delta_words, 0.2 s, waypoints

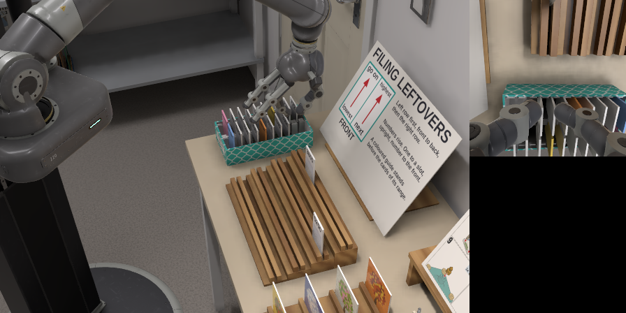R 101 994 1289, -12 99 -3, -96 -12 -27, 13, tips 0 -19 176, 30 114 165, 0 17 178, -30 116 164. Base. Camera 1946, -3 67 75, 100 5 0

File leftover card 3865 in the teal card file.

R right 11 up 14 near 49 tipaway 0 open 1t500500500i500510492m500500500r500507494 B500500500
